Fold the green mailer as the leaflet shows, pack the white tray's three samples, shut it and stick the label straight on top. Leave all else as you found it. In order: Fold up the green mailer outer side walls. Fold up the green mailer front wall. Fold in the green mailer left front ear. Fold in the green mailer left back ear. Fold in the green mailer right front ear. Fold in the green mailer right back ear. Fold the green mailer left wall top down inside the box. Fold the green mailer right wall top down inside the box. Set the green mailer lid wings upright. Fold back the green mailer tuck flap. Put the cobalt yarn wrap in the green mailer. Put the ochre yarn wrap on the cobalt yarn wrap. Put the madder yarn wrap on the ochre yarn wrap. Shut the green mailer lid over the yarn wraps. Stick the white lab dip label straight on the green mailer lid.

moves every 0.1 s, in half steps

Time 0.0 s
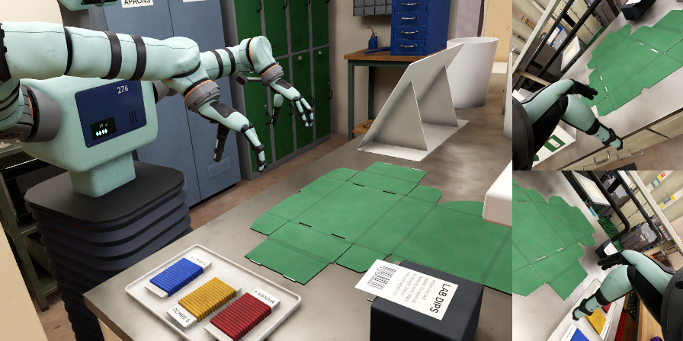C523 R486564421500600500583500445080t513490603i518589604m503590605e408504388 L517573503500600500416500555081t513510603i518411604m503411605e494540590

R496498499 L496496499
Rt500499500i500502500
Rt500493497i500508496m500505498
R498496500t499487493i500515491m500512493
Rt500483489i500521486m500515490
Rt499486489i500516489m500515489
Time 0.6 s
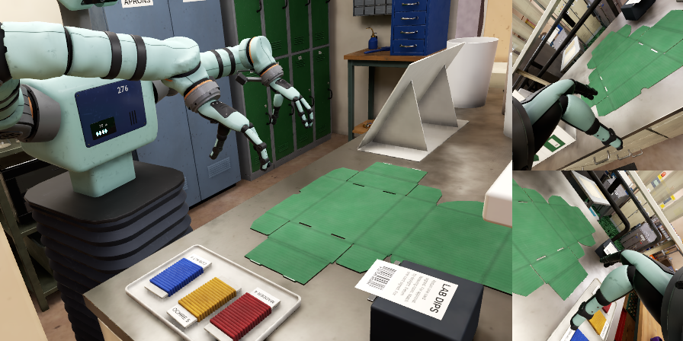C523 R487564421500600500583500445080t512478597i518600599m503600600e408504389 L517573503500600500416500555081t513510603i518411604m503411605e494540590

Rt499491492i500511491m500511491
Ri500507493
Rt501498497i500505494
Rt502499499i500504495
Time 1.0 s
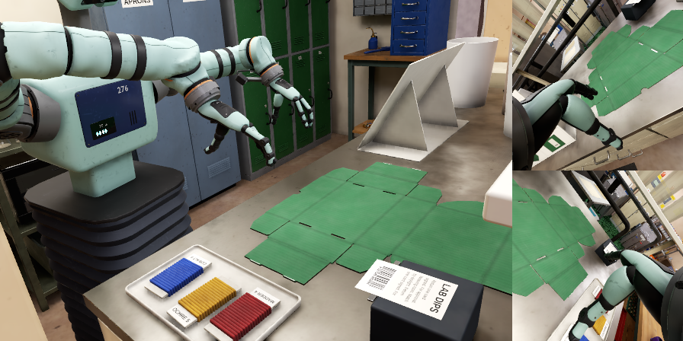C523 R487564421500600500583500445080t511469590i517610592m503610591e409504389 L517573503500600500416500555081t513510603i518411604m503411605e494540590

R496492499t501505504i500484509m500494505 L498490500t500495501i500505501m500506500
R496480499t500510508i500470513m500488509 L498480500t500489501i500511501m500511500
R496478499t500511509i500472511m500488509 L496478501t500489501i500512501m500512500
R496488501t500508506m500488508 L496488501t500488500i500511500m500512500
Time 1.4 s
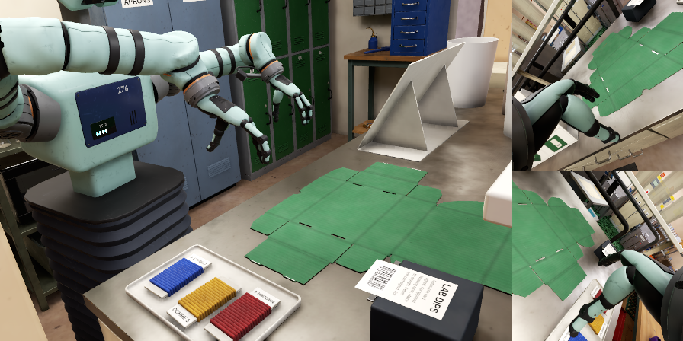C523 R487561421500600500583500445080t512477596i517584605m503601598e408503389 L517571503500600500416500555068t513501605i518421606m503420605e494538590

Rt500505504i500493501m500488507 Lt500489500i500511500m500512500
Rt500505503i500491500m500488505 Lt500489500i500511500m500512500
Rt500505503i501489500m500488503 Lt500488500i500511500m500512500
Rt500508504i501490500m500489501 Lt500489500i500512500m500512500
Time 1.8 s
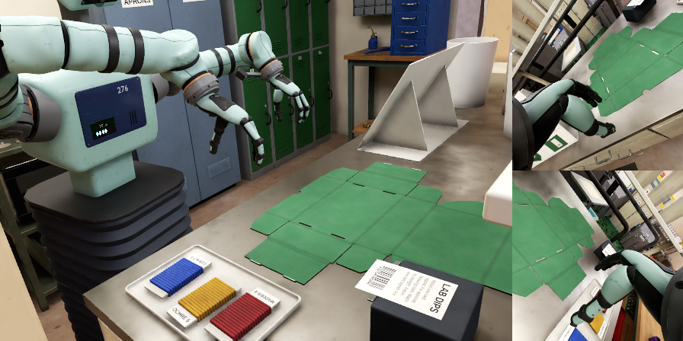C523 R487561421500600500583500445080t513484601i517572606m503587605e408503389 L517571503500600500416500555041t513488605i518434606m504434605e494538590

R496496499t500511504i500490500m500488500 L496496499t500490500i500506500m500505500
R494494499t500514503i500488500m500489500 L494494499t500497500i500506500m500505500
Rt500512502i500494500m500488500 Lt500497500
Rt500512500i500494500m500488500 L496494499t500498499i500504499
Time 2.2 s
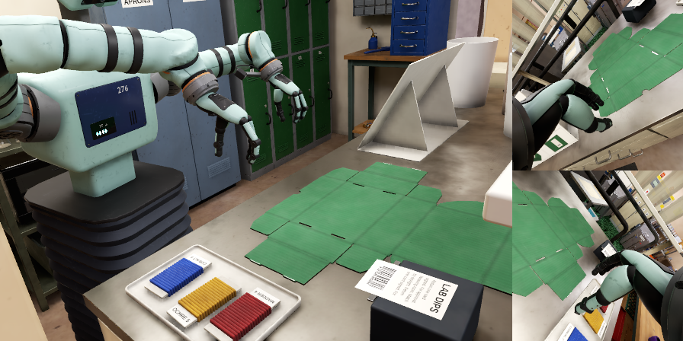C523 R486561421500600500583500445055t513498605i518560606m503573605e407503389 L516570503500600500416500555026t513481605i518443606m504442605e494538590

Rt500510500m500488500 Lt501489498i500508498m500504499
Rt500509500m500488500 Lt500498500i500499500m500501500
Rt500510500m500495500 Li500498501
Rt500510500m500495500 L512502490497500497500i500496501
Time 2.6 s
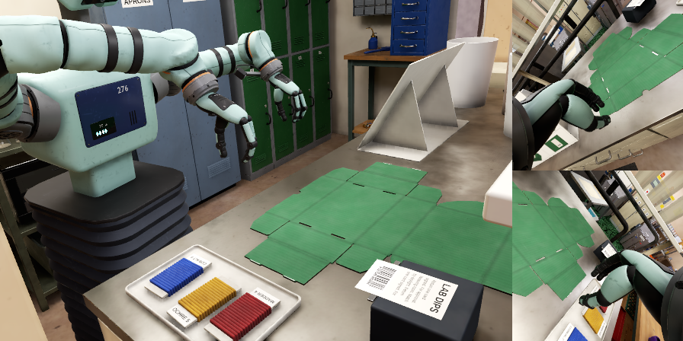C523 R486561421500600500583500445036t513509605i518557606m503559606e408503389 L516570503500600500416500555019t513476604i518445605m504444605e494538590

Rt500510500 L542508466492498492500m500499500
Rt500503499i500498499 L567512449488498489500
R498498498t501514497i500490497m500494498 L574516443488498489500
Rt500505500i500500499m500500499 L575516441487498487500
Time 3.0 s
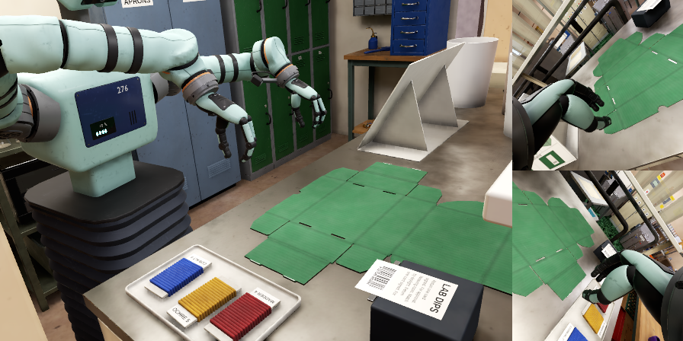C523 R486561421500600500583500445023t513519604i518554605m503556605e408503389 L530573493505600493416508553022t513478605i518443606m504443605e500548582

Rt501509498i500497499m500498499 L574516443485498486500
Rt500498501i500505502m500503501 L574516445485498486500
L572516444485498486500
L572514442487496485500
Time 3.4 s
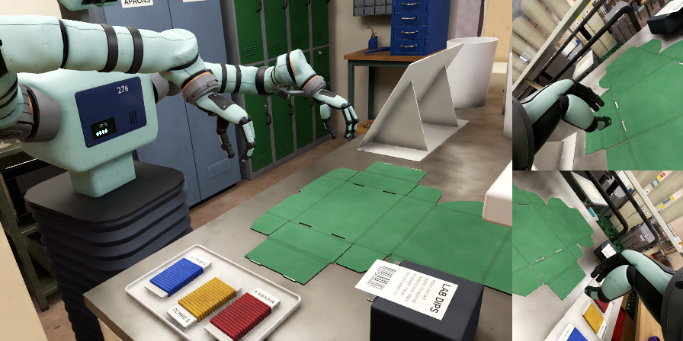C523 R486561421500600500583500445019t513524604i518555605m503556605e407503389 L547577480513597482416521551022t513478605i518443606m504443605e503559570

L574514443487496485500
L574516443485498486500
L574516443485498486500
L574516445485496484500
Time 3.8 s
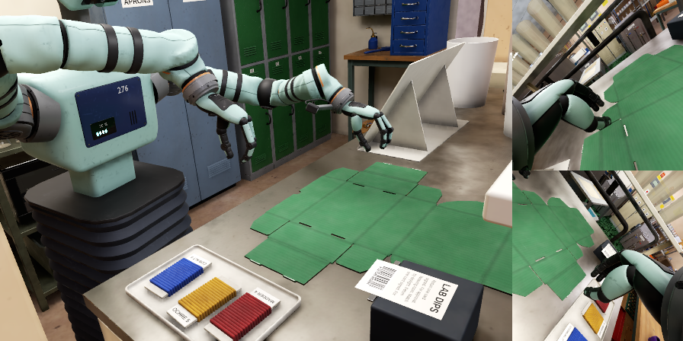C523 R486561421500600500583500445022t513522605i518556606m503557605e407503389 L564581467522594473418533546022t513478605i518443606m504443605e505565556

L574516445485496484500
L557510453488498487500
L528502477493500492500
hold
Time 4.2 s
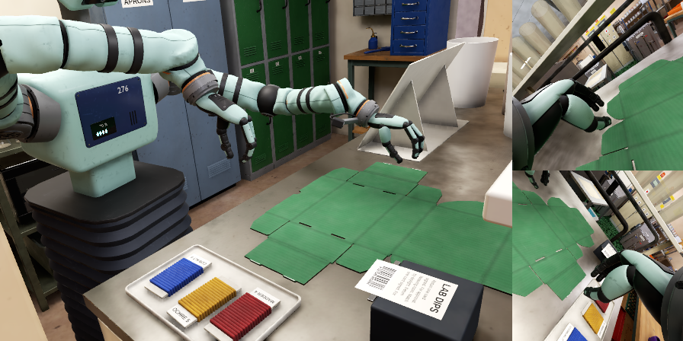C523 R486561420500600500583500445022t513522605i518556606m503557605e407503389 L576585457528590466420542543022t513478605i518443606m504443605e505567544

hold
L498496502
hold
B500503499
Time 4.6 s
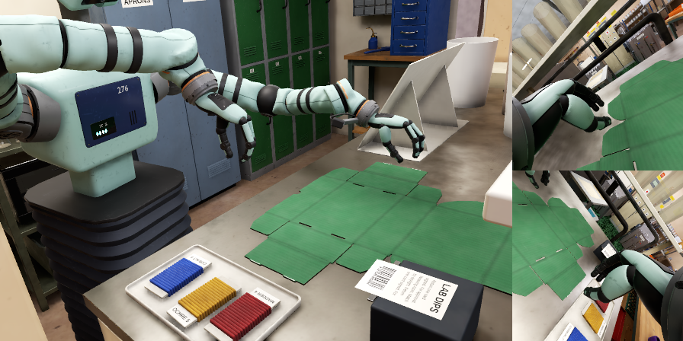C523 R486561421500600500583500445022t513522605i518556606m503557605e407503389 L576584458529589465420543542022t513478605i518443606m504443605e505567544

B499511495
B497524490
B495537485
B494547481
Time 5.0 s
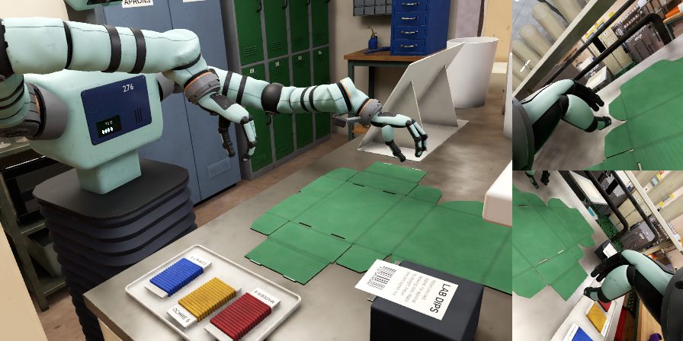C523 R487561425500600501582500442022t513522605i518556606m503557605e409503397 L579584459528589465421543545022t513478605i518443606m504443605e511567550

B494555478
B494559476
L498498498 B494560475
B494558476
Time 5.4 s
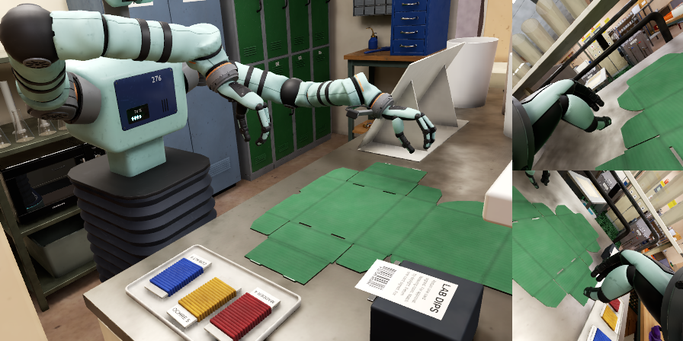C523 R495561443500600500577500437022t513522605i518556606m503557605e413503419 L588584470525589463425543550022t513478605i518443606m504443605e526567563

B494552478
B495545482
B496534486
B498521491
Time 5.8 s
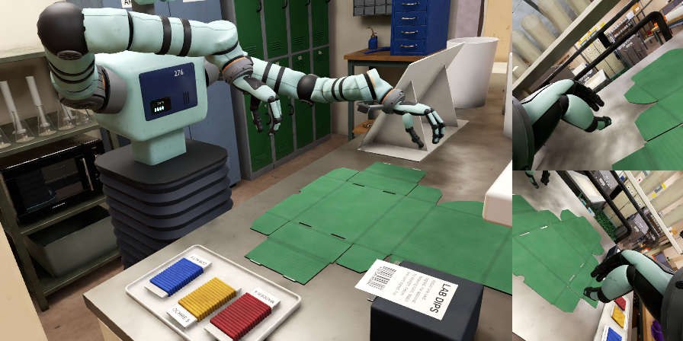C523 R501560455500600500574500432022t513522605i518556606m503557605e417503435 L596585477523589461427543554022t513478605i518443606m504443605e538567573

hold
hold
hold
hold
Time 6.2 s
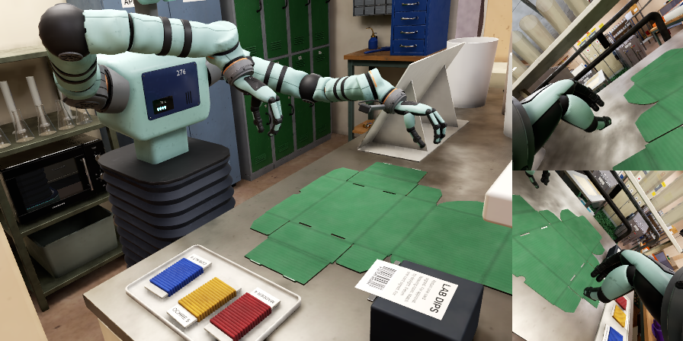C523 R500561454500600501573500432022t513522605i518556606m503557605e417503437 L595584476523589461428542555022t513478605i518443606m504443605e540567574

hold
hold
hold
hold
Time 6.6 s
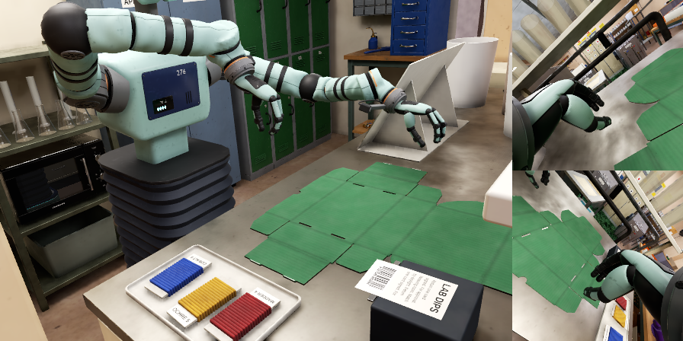C523 R501561456500600500573500432022t513522605i518556606m503557605e418503437 L596584477523589461428543555022t513478605i518443606m504443605e540567574

hold
hold
hold
R503498507504500499500
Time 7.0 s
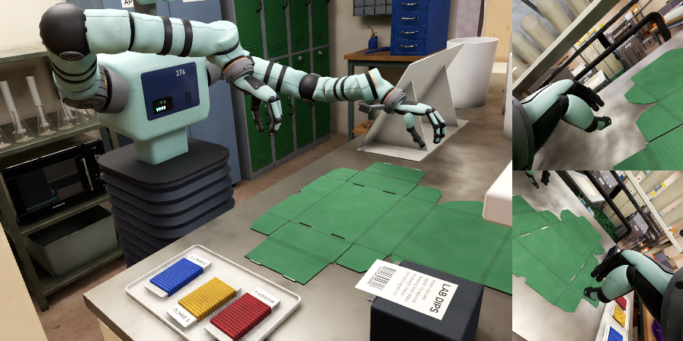C523 R501561455500600500573500432022t513522605i518556606m503557605e418503437 L596584477523589461428543555022t513478605i518443606m504443605e540567574

R514504519514502493500
R528510533527506488500e512526492
R539512545545508483500e520538492
R550512560560514478500e519550488
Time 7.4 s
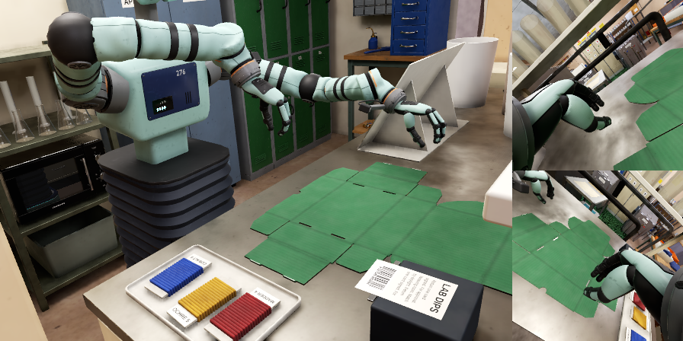C523 R507563463508597521571509430022t513522605i518556606m503557605e421508436 L596584477523589461428543555022t513478605i518443606m504443605e540567574

R562504571577520474500e521564486
R572490573597526470500e520582484
R580472567613536470500e519598486
R582452545631544472500e517610489
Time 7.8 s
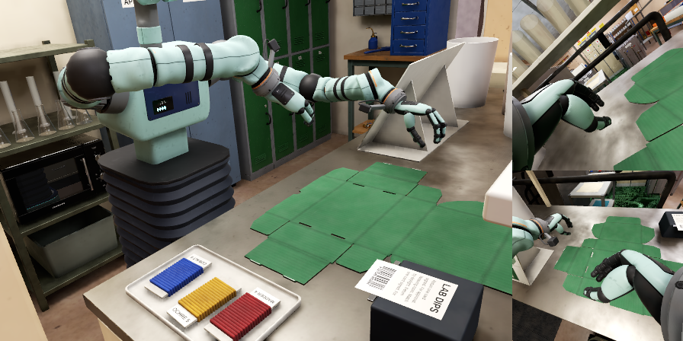C523 R525560480536559573562544435022t513522605i518556606m503557605e426524433 L596584477523589461428543555022t513478605i518443606m504443605e540567574

R583434506649552473500e511620496
R577428447665560477500e503634503
R563438381679566478500e492638510
R538456318693566477500e486638519
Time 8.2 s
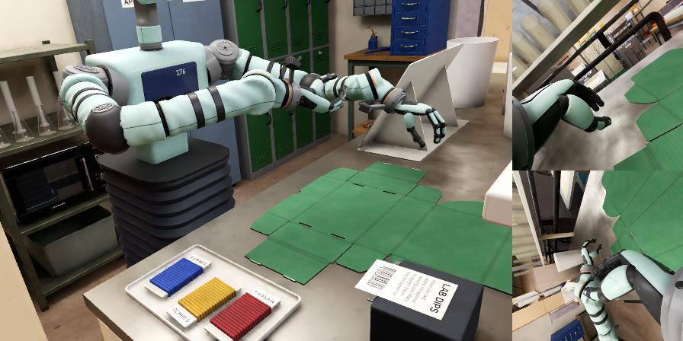C523 R543543469571457556556583493022t513522605i518556606m503557605e427550433 L596584477523589461428543555022t513478605i518443606m504443605e540567574

R506462286701560473500e487612524
R479470297693546469500e493578523
R465480326680534464500e501552523
R459504350668528463500e505538522
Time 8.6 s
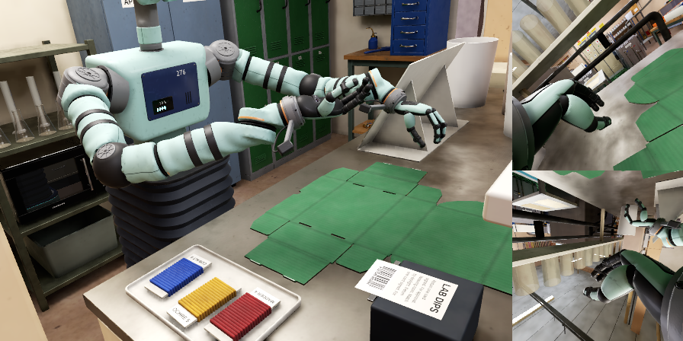C523 R541536422558444440579520557022t513522605i518556606m503557605e424567437 L596584477523589461428543555022t513478605i518443606m504443605e540567574

R457536368660524462500e507532522
R455562390652524462500e508528520
R457580415641524465500e506526518
R460592440632524470500e506522518
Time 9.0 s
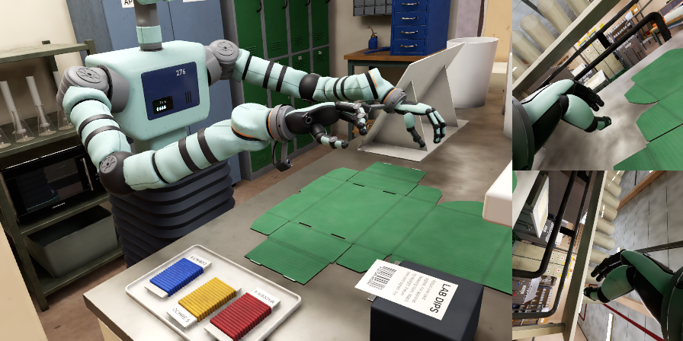C523 R531552396538525411581444519022t513522605i518556606m503557605e425573441 L596584477523589461428543555022t513478605i518443606m504443605e540567574

R465590466621522473500e507518516
R470584487608520477500e505516513
R475572503592518481500e506514511
R479558510577516486500e504508509
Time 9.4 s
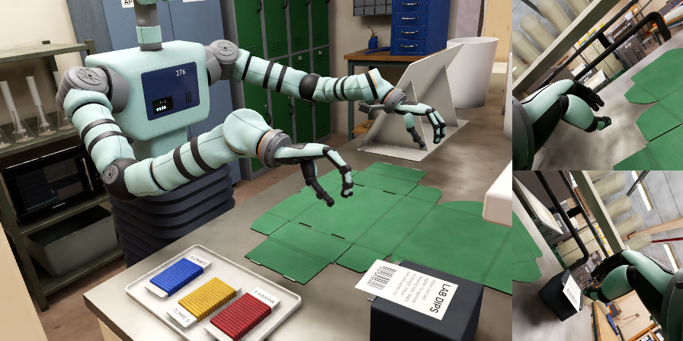C523 R525573393538578451567440456022t513522605i518556606m503557605e425577443 L596584477523589461428543555022t513478605i518443606m504443605e540567574

R485542513559512491500e505504505
R489530512544510493500e505504505
R492518510529506496500e505502503
R495506505515502499500
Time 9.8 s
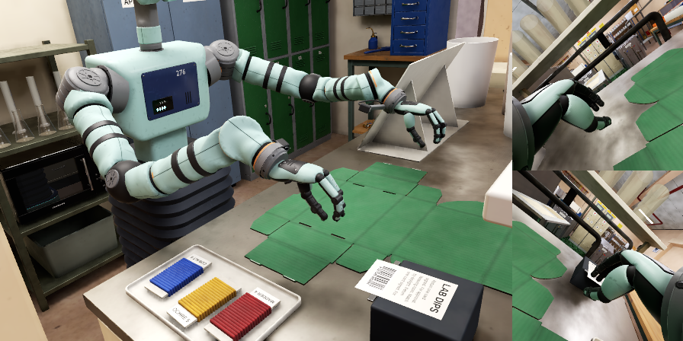C523 R523581396541589478559456433022t513522605i518556606m503557605e425579445 L596584477523589461428543555022t513478605i518443606m504443605e540567574

hold
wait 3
R498496502
R497496503
hold
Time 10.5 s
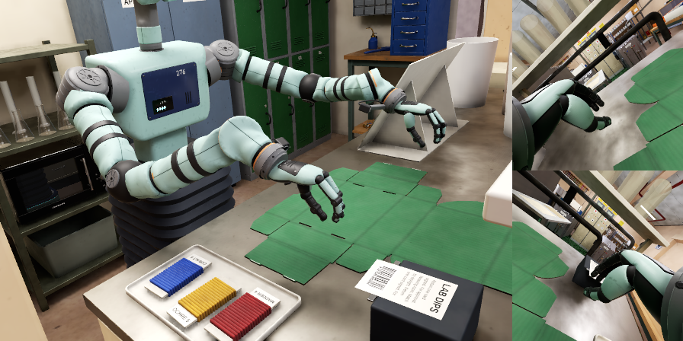C523 R523581397540589480559458432022t513522605i518556606m503557605e425579445 L596584477523589461428543555022t513478605i518443606m504443605e540567574

hold
R514540493 L508532483
R528584486 L515570469
R523602489 L512590472
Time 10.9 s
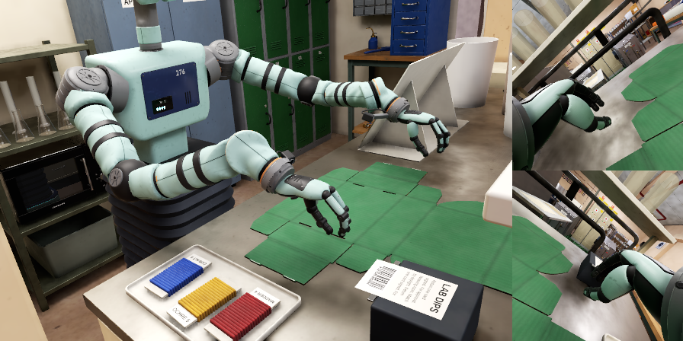C523 R526591395540589480560458432022t513522605i518556606m503557605e427579446 L598592473523589461428542555022t513478605i518443606m504443605e538569569

R511596494 L505588487
R502564500498500498500 L498558498
R497528503 L498526502
R497512503 L495514503
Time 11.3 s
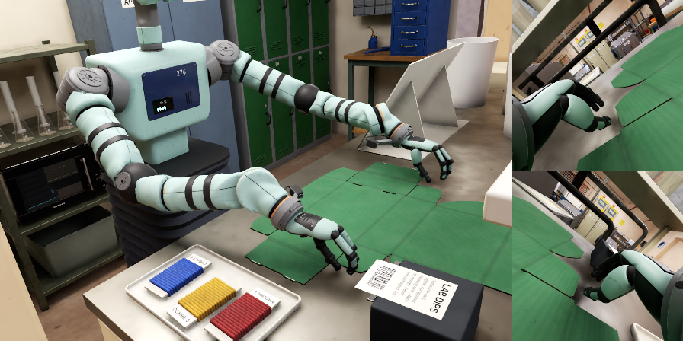C523 R528606394541589479559457432022t513522605i518556606m503557605e428582449 L599606471523589461428542555022t513478605i518443606m504443605e535574565

R498512502 L495512503
R498508502
Lt500502500
Rt499497501 L500504498t500504501
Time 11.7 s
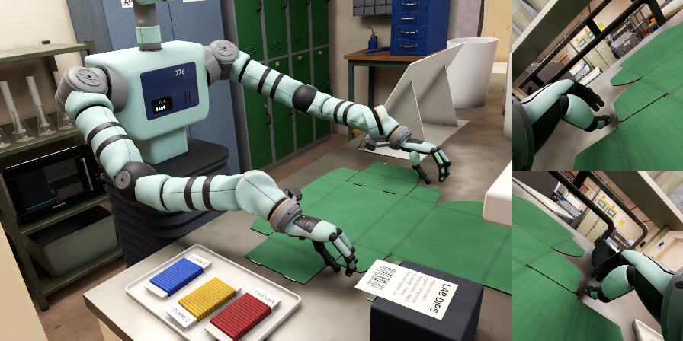C523 R528607395541589479559457432019t513525604i518556606m503557605e428582449 L599607472523589461428543555019t513475604i518443606m504443605e534574565

Rt499496501
Lt499504501
R499502506t499495501 L492502500t499505501
R495500513 L485500503
R492498519t500493501 L481498504t500507501
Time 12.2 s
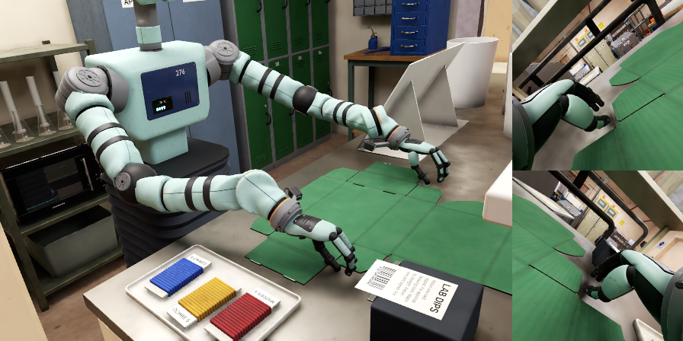C523 R527607396541589479559457432018t512526604i518556606m503557605e427583450 L597607472523589461428542555018t512474604i518443606m504443605e534575566

R487496522t500492501 L476496509t500508501
R479496528502500500500t500491501 L467496519500500502500t501509501
R470498534503500503500 L461496528501500504500
R464500535503500503500t500493501e468526505 L458498534503500505500t500507501
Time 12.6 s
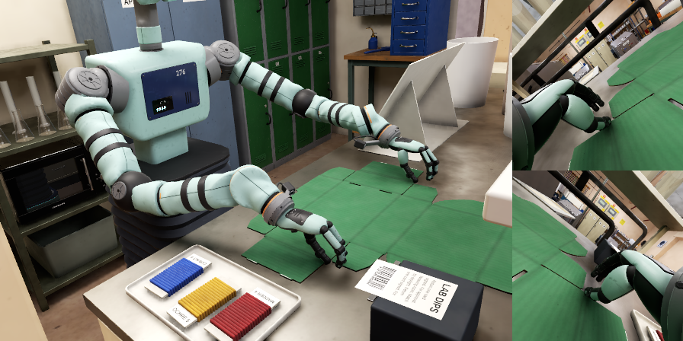C523 R524607401540589480560458431022t512522604i518556606m503557605e423589452 L591607475522590461427541555022t513478604i518443606m504443605e534579573

R459500536503500503500 L457500538503500505500t500506501
R459500538505500505500 L455500539505500505500e498510547
R456502540507500506500 L452502543505500505500e499508549
R454502543505500505500 L447502544505500507500t500504501
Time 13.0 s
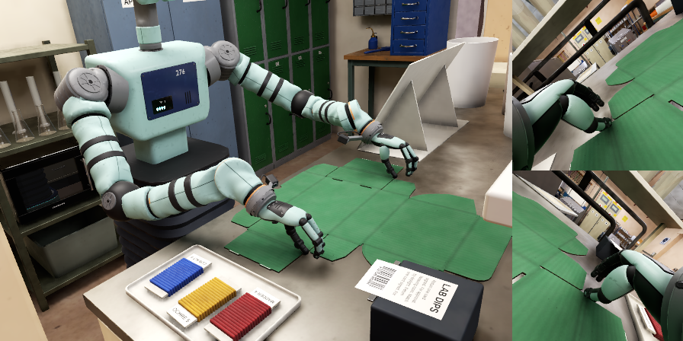C523 R515607410538591483561462430023t512521604i518556606m503557605e415595454 L582607484519591464426538556023t513479604i518443606m504443605e533582584

R451502545505500505500 L445502545505502507500
R451502545507500506500t501495501 L445502545505502507500
R451502545507500506500 L447502546507500508500
R452502543505500505500t501495501 L447502544507500508500
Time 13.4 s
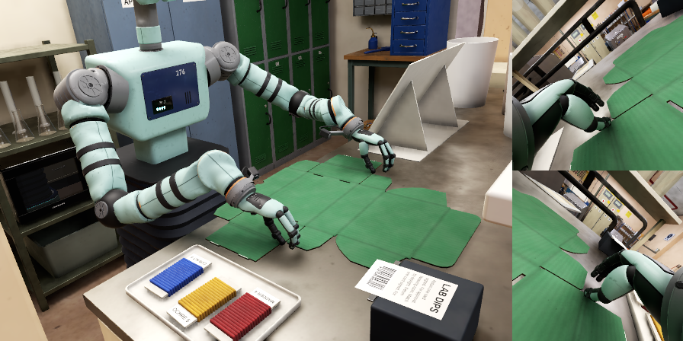C523 R504607420535593487562467429022t512521604i518556606m503557605e408602459 L570607494515593467425532557022t512478605i518443606m504443605e531584595

R454502541505500505500t501496501e471520518 L450502542505500507500t501505501
R457502538505500505500e474516517 L452502541505500507500
R462502535505500505500e478516518 L455502537505500507500
R466502532505500505500 L461502530505500505500t501505501
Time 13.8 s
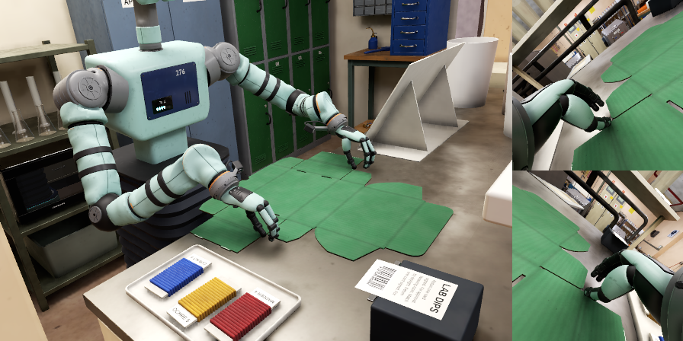C523 R495607428532594490563471428021t512522605i518556606m503557605e402606463 L561607504511595470423527558022t512478605i518443606m504443605e529585603

R472502527 L468502524t502505501
R484502515503500503500 L481502514502500502500
hold
R498502502t502494501
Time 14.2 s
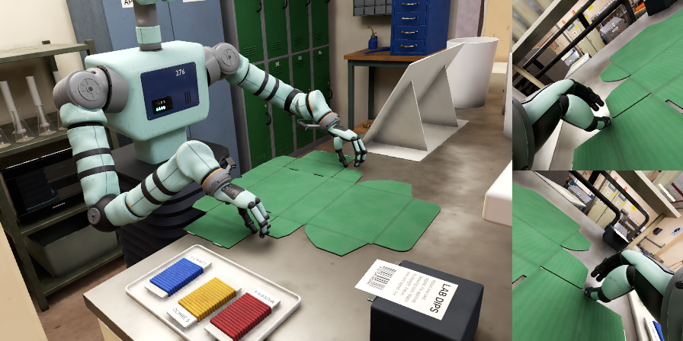C523 R492607431530595492563474427021t512523605i518556606m503557605e400608465 L557607507509595472423525558021t512477605i518443606m504443605e528585606

R498502502500500500500 Lt502506500
Rt502493501
R498498502 L498498500t502507500
R500490498 L502488500
R501474494502500498500t502495501m500499500 L504474499t503509501i500497500m500497500
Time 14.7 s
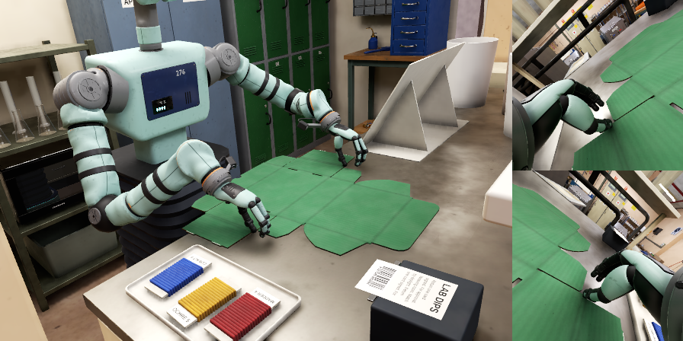C523 R492606431530595492563474427026t512518605i518556606m503557605e401608465 L557606507509596472423524558027t513483605i518443606m504443605e528585606

R498448491510502490500i500499499 L504454501495504503500
R494430489520502482500t501504500m500498500 L498440502489510506500t500502500i500496500m500496500
R491438474526502477500t499509498i500496499 L486444497486510507500t499499500i500496500m500496500
R491456455528504477500t499507499i500498500m500498500 L476456489486510507500t498498500
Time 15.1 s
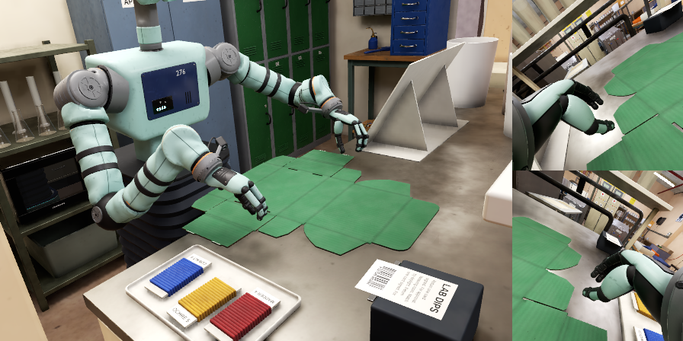C523 R492594427543590506559478422019t514522605i518554605m503555605e404606463 L556595506503593464425526561035t514486605i518439606m504438605e531580608

R491474437528504477500t499508498i500498499m500498499 L467470481487510505500t499500500i500496500m500496500
R490484426526504477500t500512496i500494498m500496498 L458480476489510506500
R489490420526504477500t500501500i500501500m500499500 L450486475488512508500t500504500i500495500m500495500
R489494418526504477500t501506498i500496499m500498499 L447492472486512507500t500501500i500499500m500499500
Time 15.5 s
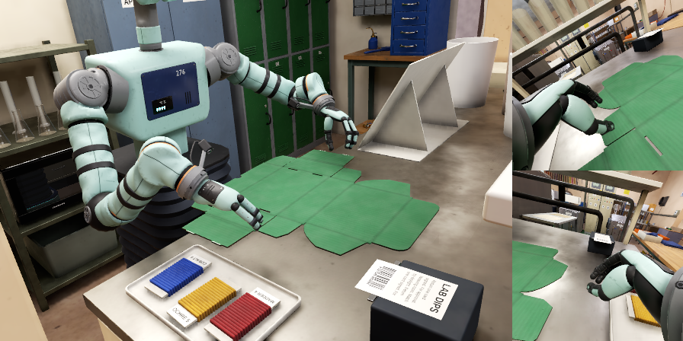C523 R490590410558578523553485417009t513530603i518551604m503552604e403602457 L546591500495589455429528565040t513487605i518434606m503434605e530581607

R490496416526504477500t500495502i500503502m500500501 L445496471486510507500t500506500i500495500m500495500
R490498416525504479500t500501500i500500501 L443498471486510507500t500502500i500498500m500499500
R488498415525504479500t501512496i499493498m500495499 L443500469487510505500t500507500i500493500m500493500
R490498416526504477500t499500501i500497500m500497500 L441500469489510506500t500502500i500498500m500498500
